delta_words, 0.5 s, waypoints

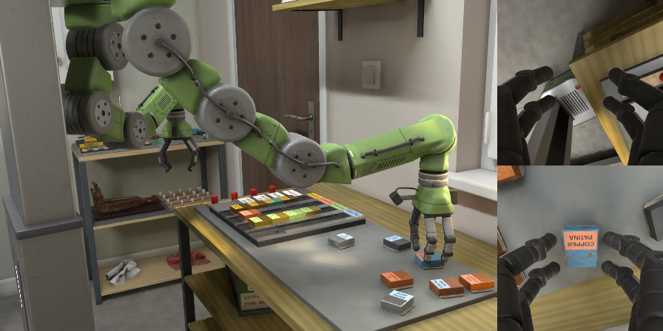R 377 452 1050, 0 100 0, -4 0 100, 48, tips 19 -32 147, 18 32 147, -18 33 146, -18 -32 146. L -236 366 1598, 0 100 0, 100 0 -5, 58, tips 18 38 147, 18 -37 147, -18 -37 147, -18 36 147. Base. Camera 498, -1 23 97, 100 4 0

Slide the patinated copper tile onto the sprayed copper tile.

R down 14 tipaway 0 close 26t500508500i500492500m500492500r500508500 L right 0 open 1t500500500i500500500m500500500r500500500 B500500500
